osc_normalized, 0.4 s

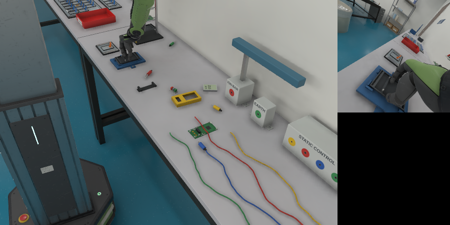R 220 -473 832, 1 0 -100, 98 18 0, 36, tips 16 20 124, 23 63 123, 7 80 127, -10 43 56. Base. Camera -1160 -117 1635, 71 -30 -64, -39 -92 0

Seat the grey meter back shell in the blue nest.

[0.002, 0.007, 0.001, -0.011, 0.034, -0.004, 0.56, 0.000, 0.000, 0.000, 0.000, 0.000, 0.000, 0.000, 0.000, 0.000, 0.000, 0.000, 0.000, -0.001, 0.000, -0.002]
